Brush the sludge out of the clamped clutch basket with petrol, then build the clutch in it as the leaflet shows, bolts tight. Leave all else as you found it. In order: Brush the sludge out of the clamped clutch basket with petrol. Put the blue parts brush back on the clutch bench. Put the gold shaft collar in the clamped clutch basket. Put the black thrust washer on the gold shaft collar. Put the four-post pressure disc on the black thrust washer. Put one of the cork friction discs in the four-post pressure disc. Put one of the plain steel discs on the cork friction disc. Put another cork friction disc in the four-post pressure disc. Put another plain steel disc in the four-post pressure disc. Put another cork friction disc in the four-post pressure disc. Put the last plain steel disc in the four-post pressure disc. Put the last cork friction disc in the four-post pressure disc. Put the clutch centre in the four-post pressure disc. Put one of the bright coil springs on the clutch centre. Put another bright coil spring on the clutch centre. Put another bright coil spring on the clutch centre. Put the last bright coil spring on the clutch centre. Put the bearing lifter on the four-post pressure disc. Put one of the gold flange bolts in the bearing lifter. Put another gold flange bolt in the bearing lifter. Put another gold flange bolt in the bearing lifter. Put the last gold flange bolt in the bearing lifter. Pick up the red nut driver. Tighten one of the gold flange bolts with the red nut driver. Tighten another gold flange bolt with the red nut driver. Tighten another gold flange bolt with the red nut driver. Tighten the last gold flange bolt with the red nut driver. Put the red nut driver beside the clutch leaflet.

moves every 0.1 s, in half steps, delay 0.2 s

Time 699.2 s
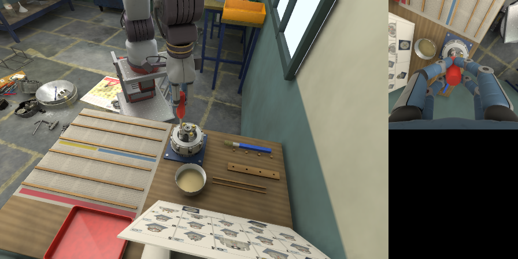C551 R492596353500600500475500597001t519492646i518509645m482509645r482492645e457503435

R500498500500508500500t499508496i500487494m500488494r500513494
R500498500500516500500t499505498i500491497m500492497r500509497
R500500500500532500500t499503499i500494498m500494498r500507498
R500500500500550500500t499502499i500496498m500496498r500505498
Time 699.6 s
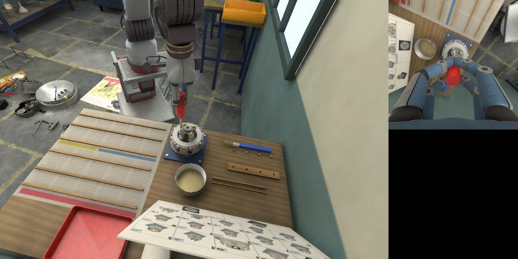C551 R492596353500600500476500597000t519495645i518506644m482506644r482494644e457503435

R500500500500576500500t499501500i500497499m500497499r500503499
R500500500502602499500t499500500i500499500m500499500r500501500
R500500500502614499500t500499500m500499500
R500500500500616500500i500500501m500500501r500499500
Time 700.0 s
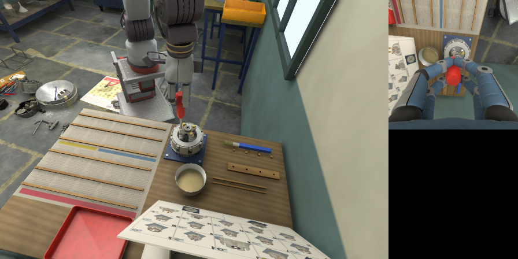C551 R492596353500600500506500600000t519494645i518507645m482507645r482494645e457503435

R500500500500618500500t500499500i500501500
R500500500502618499500m500501500
R500500500502616499500
R500500500500616500500r500499500
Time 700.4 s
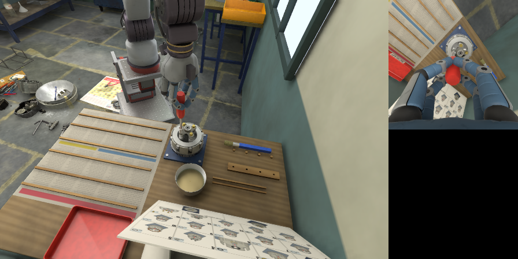C551 R492596353500600499578500562000t519492646i518507646m482508646r482493646e457503435

R500500500500618500500t499499501i500501501
R500500500499618498500t499500500r500500501
R500500500499618498500i500499500m500499500r500501500
R500500500502616499500
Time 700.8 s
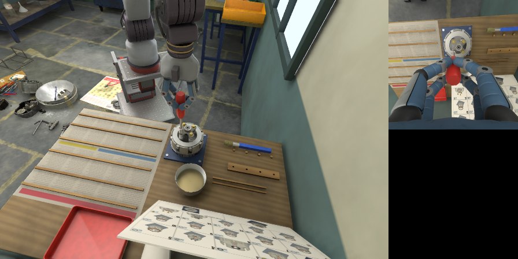C551 R492596353500600500595500469000t519492646i518508645m482508646r482492646e457503434

R500502500502616499500i500500499m500499500
R500500500500618500500i500501500r500499500
R500500500500618500500m500501500
R500500500499616498500
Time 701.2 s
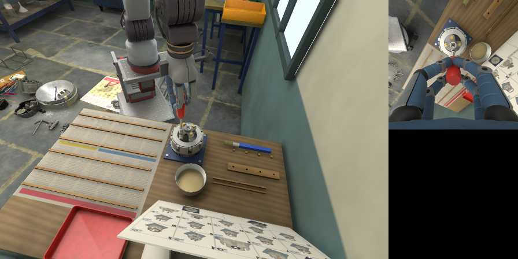C551 R492596353500600500537500407000t518492646i518508646m482508646r482493646e457503434

R500500500499616498500t500501500
R500500500500618500500t500502500i500499500m500499500r500501500
R500500500502618499500m500498500r500502500
R500500500502616499500t500500499r500501500
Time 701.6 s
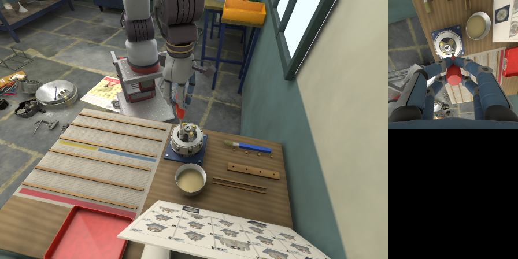C551 R492596353500600500453500412001t518492646i518508646m482509646r482492646e457503435

R500502500500616500500m500499500
R500502500500618500500t500499500r500499500
R500500500500618500500i500501500
R499500498500616500500t500501500i500499499r500501499
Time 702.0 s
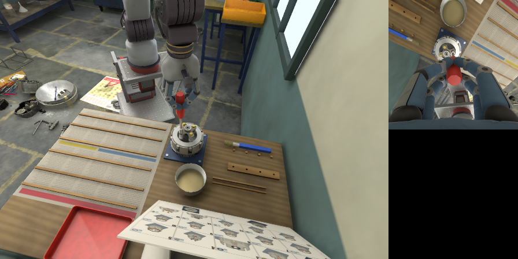C551 R492596353500600500402500480000t519492646i518508646m482508646r482493646e457503434

R500500500500616500500t500503500i500499500
R500502500499612498500i500499500r500501500
R500500500500574500500t499500500i500500501r500500501
R500500500500528500500
